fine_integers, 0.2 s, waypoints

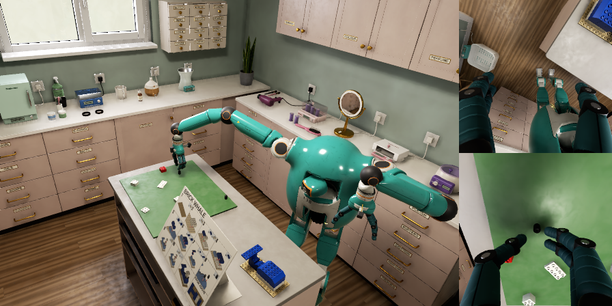R 138 -806 67, 0 1 -100, 43 90 0, 28, tips 0 -23 146, 12 22 147, -12 22 147. L 399 183 266, 0 -1 -100, 0 -100 1, 126, tips 0 75 145, 12 -74 147, -12 -74 147. Base. Camera 1460 160 1105, -78 -38 -50, -46 89 5
13813,-80593,6729,-6935,-30590,-98,2775,0,-2295,14556,1152,2189,14661,-1152,2190,14661,39925,18345,26570,31365,10,-3,12610,0,7514,14545,1152,-7403,14656,-1152,-7403,14656,0,0,0

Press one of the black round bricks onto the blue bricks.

13864,-80574,6703,-6945,-30587,-57,2806,0,-2363,14526,1151,2227,14671,-1152,2227,14670,39921,18346,26563,31368,7,-2,12610,0,7514,14545,1152,-7403,14656,-1152,-7403,14656,-1,-1,0
